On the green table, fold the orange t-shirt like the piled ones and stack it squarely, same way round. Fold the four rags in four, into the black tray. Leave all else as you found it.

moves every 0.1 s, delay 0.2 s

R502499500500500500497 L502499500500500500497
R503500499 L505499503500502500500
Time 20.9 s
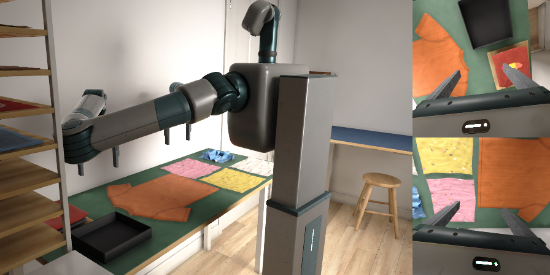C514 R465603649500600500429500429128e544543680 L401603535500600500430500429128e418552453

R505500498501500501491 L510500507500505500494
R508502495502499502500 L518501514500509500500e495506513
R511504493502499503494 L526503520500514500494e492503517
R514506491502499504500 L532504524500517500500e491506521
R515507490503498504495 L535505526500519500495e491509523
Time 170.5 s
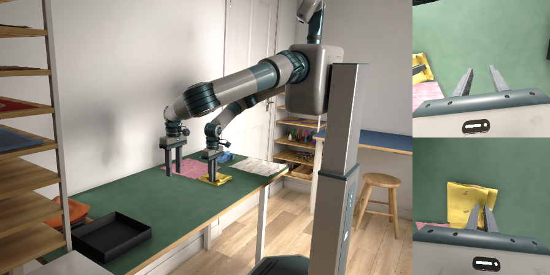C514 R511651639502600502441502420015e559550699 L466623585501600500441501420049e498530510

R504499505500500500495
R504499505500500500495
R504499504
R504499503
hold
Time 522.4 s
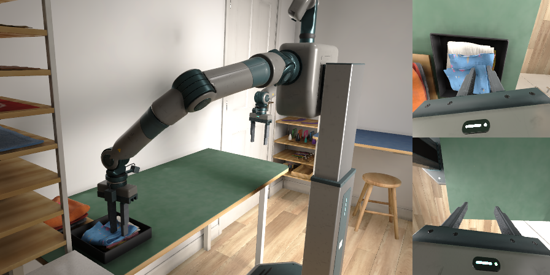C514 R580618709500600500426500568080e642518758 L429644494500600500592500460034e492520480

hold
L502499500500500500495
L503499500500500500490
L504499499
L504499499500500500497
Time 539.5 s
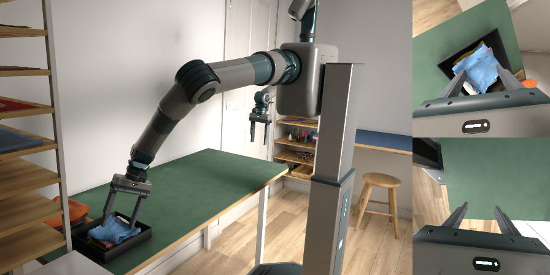C514 R580618709500600500426500568080e642517758 L427639496468593480422462449090e495514476

L502484500
L501483501
L501483501
L501483501500499499500
L502483500501499499500
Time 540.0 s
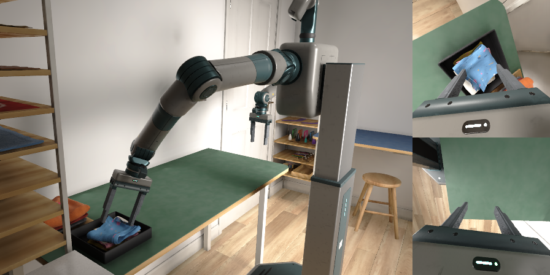C514 R580618709500600500426500568080e642517758 L427635496468593480422462449090e496511475

L502483501501498498500
L503483501
L503483501501498499500
L503484501
L503486501501499499500
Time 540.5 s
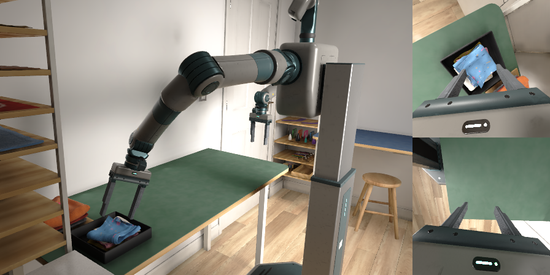C514 R580618709500600500426500568080e642517758 L427629497470593480423464448090e498508473

L502489501
L502491501
hold
hold
hold
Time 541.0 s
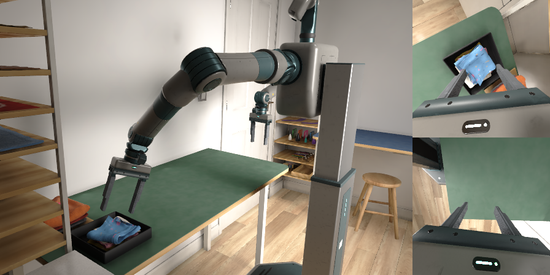C514 R580618709500600500426500568080e642517758 L428624497471594481423465447090e499505472

hold
L505492504500498500500
L510485509500497500500
L517476516500494500500
L524470522500493500500
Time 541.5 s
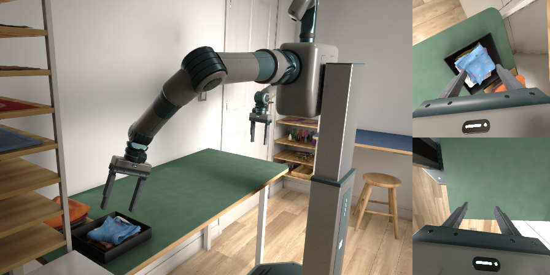C514 R580618709500600500426500568080e642517758 L428623497472594480423466446090e499505472

L528470527500492500500
L531472531500492500500
L532477533500492500500
L533479534500492500500
L534482535500492500500
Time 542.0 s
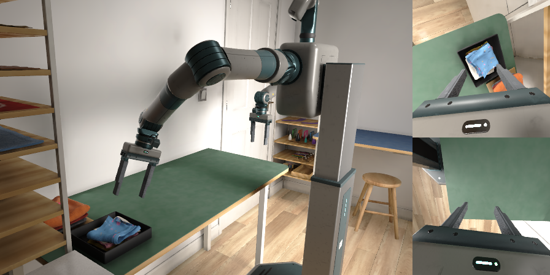C514 R580618709500600500426500568080e642517758 L437613506473594478429465439090e502501470

L535484536500492500500
L537486538500492500500
L537488538500493499500
L535491537500493499500
L531493533500494499500
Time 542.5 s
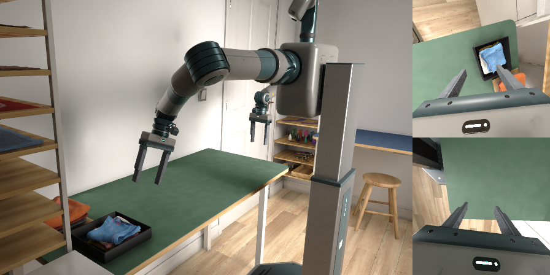C514 R580618709500600500426500568080e642517758 L450607520476594475436465432090e501501470

L526495527500495500500
L520497521
L513498513500498500500
L508499507
hold
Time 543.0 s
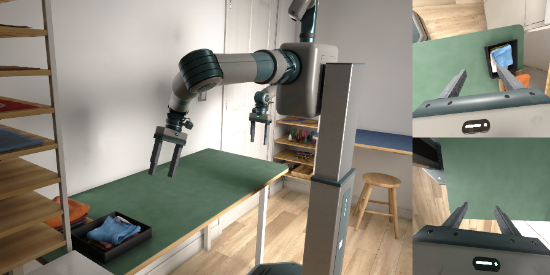C514 R580618709500600500426500568080e642517758 L461605531478594473440465428090e497506474

hold
hold
hold
hold
hold
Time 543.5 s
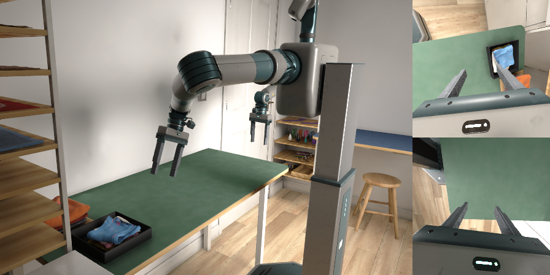C514 R580618709500600500426500568080e642517758 L462605532478594473441465427090e496507474

hold
hold
hold
hold
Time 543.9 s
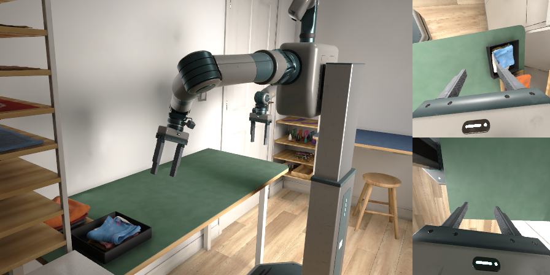C514 R580618709500600500426500568080e642517758 L462605532478594473441465427090e496507474

hold
hold
hold
hold
hold
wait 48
done
